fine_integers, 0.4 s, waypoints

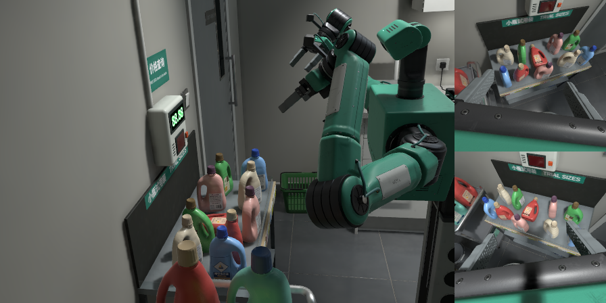R 387 -231 1409, 65 36 -67, 47 -88 -1, 110. L 392 228 1407, 66 -34 -67, -47 -89 -1, 110. Base. Camera 363 1301 1716, 19 -90 -38, -98 -18 -7
38654,-23076,140902,-26166,-6538,-11629,11000,39186,22836,140684,26336,-6538,11660,11000,0,0,0

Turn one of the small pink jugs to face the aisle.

38505,-23142,140941,-26169,-6546,-11650,11000,39032,22779,140745,26328,-6539,11676,11000,5194,-5341,30
